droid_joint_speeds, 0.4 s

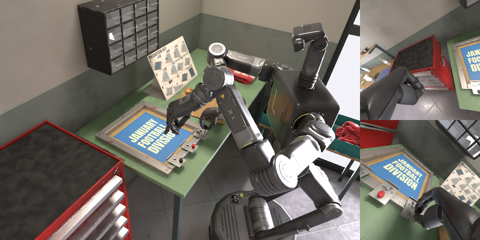R joints 101 26 -116 136 53 -103 143, 358 -126 100, 7 -4 -100, 85 -52 8, 10, tips 15 35 124, 23 61 125, 6 59 125, -10 43 56, -22 42 51. L joints 105 49 -62 98 75 -100 44, 504 249 401, 0 0 -100, -100 0 0, 0, tips 13 -49 121, 21 -45 123, 5 -50 125, -12 -51 122, -28 -88 110. Torso joints 284. Base. Camera 515 948 975, -1 -79 -61, -100 -2 5

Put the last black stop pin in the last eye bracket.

[-0.05, -0.02, -0.04, -0.02, -0.06, 0.01, 0.02, 1.00, 0.000, 0.000, 0.000, 0.000, 0.000, 0.000, 0.000, 0.000, 0.000, 0.000, 0.000, 0.000, 0.000, 0.000, 0.000, 0.00, 0.00, 0.00, 0.00, 0.00, 0.00, 0.00, 0.99, 0.000, 0.000, 0.000, 0.000, 0.000, 0.000, 0.000, 0.000, 0.000, 0.000, 0.000, 0.000, 0.000, 0.000, 0.000, 0.000, 0.000, 0.000, 0.000]
